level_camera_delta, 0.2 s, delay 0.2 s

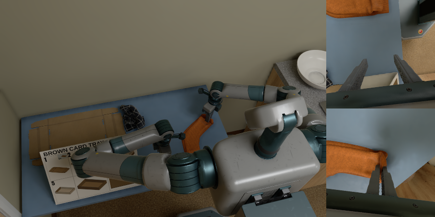R 313 1535 1007, -3 100 -4, 64 5 76, 6. L 47 1422 704, 0 100 0, 24 0 -97, 74. Base. Camera 1550, 3 82 57, 100 -4 0

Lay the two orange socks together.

R501495499506500493499 L500500501500500500500 B500500500
